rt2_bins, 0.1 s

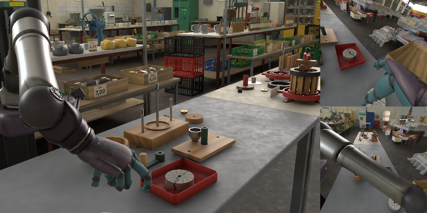R 687 -128 92, -18 28 -94, 84 54 0, 94, tips 15 -8 124, 24 101 125, 6 101 125, -10 40 65, -21 38 59. Base. Camera 1155 -554 446, -62 74 -28, 77 64 -1

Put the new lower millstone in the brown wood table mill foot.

0 128 117 118 128 128 121 4 128 128 128 128 128 128 128 128 128 128 128 128 128 128 128 128 128 128
